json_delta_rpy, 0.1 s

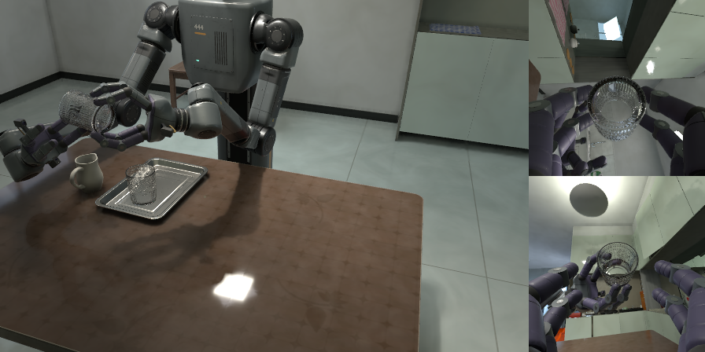R 742 -55 272, 4 78 62, 100 0 -7, 105, tips 22 -62 176, 22 62 176, -22 62 176, -22 -62 176. L 742 51 318, 76 -61 23, -18 15 97, 59, tips 22 39 175, 22 -40 175, -22 -42 175, -22 42 176. Camera 1467 781 712, -80 -34 -49, -41 91 2

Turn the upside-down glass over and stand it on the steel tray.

{"right": {"position": {"x": 1.0, "y": 4.4, "z": 3.7}, "grip": 0.66, "thumb": {"thumb_x": 0.0, "thumb_y": 5.8, "thumb_z": 0.0}, "index": {"index_x": 0.0, "index_y": -4.4, "index_z": 0.0}, "middle": {"middle_x": 0.0, "middle_y": -4.4, "middle_z": 0.0}, "ring": {"ring_x": 0.0, "ring_y": 4.4, "ring_z": 0.0}}, "left": {"grip": 0.29}}
